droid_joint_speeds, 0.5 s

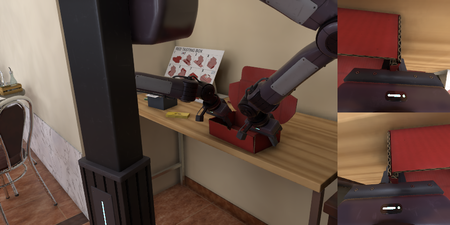R joints 27 55 -91 100 14 -55 96, 397 -256 20, 56 -18 -81, 31 95 1, 16. L joints 0 -2 -40 75 17 -40 5, 474 -44 21, 56 -20 -80, 33 95 -1, 15. Torso joints 889. Base. Camera -561 -536 481, 75 58 -33, 59 -80 -6

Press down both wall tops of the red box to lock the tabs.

[0.07, 0.04, -0.06, 0.11, 0.02, -0.09, 0.00, 0.78, -0.03, 0.02, -0.03, 0.12, 0.05, -0.08, -0.03, 0.78, 0.000, 0.000, 0.000, 0.000]
